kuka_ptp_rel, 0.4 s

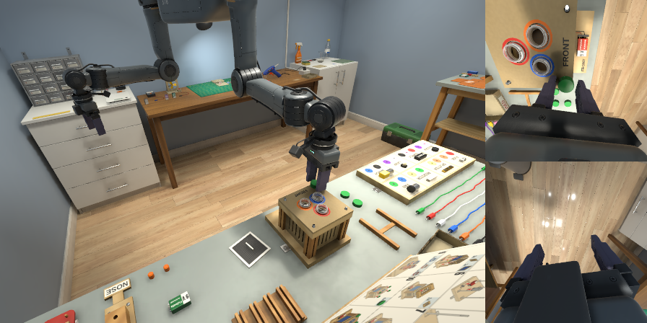R joints -5 -2 12 105 -5 -99 -8, 392 -314 173, 0 0 -100, 0 -100 0, 94. L joints -4 -7 68 102 18 -94 64, 138 573 140, 0 0 -100, -51 -86 0, 39. Torso joints 653. Base. Camera 664 773 565, -62 -57 -54, -65 76 -5

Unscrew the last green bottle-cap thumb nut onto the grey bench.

L: PTP_REL {A1 2.52, A2 -1.12, A3 6.85, A4 0.25, A5 -21.65, A6 0.10, A7 -36.49}
